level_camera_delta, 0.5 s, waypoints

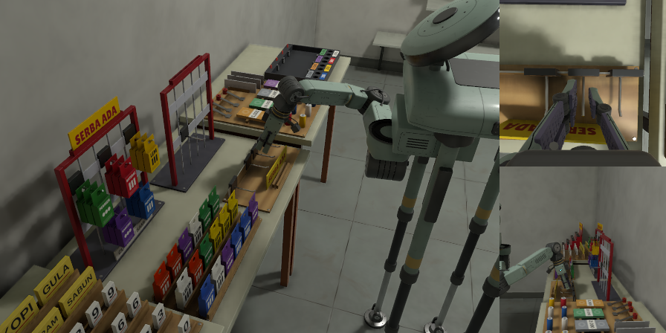R 50 892 1347, -33 94 12, 34 0 94, 18. Base. Camera 1729, 0 59 81, 100 0 0

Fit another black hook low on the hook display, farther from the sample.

R502539500500500499500 B500500500
